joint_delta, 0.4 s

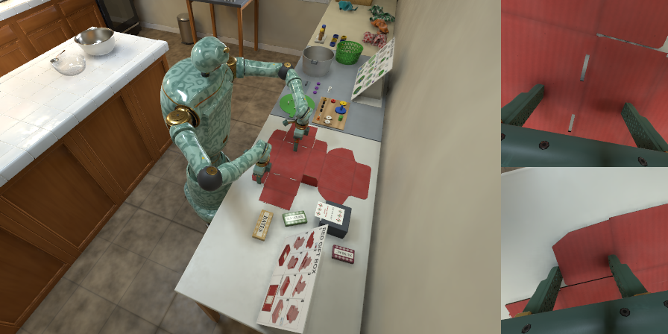R joints 98 44 -104 117 108 -88 99, 433 -165 15, 0 6 -100, 0 100 6, 66. L joints 97 27 -100 86 115 -93 87, 542 132 15, 1 0 -100, 0 100 0, 109. Torso joints 268. Base. Camera 667 -878 1030, -24 58 -78, 93 37 -1

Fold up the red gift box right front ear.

R531491511502543485508499 L485495496489486511492501 T499 B500500500
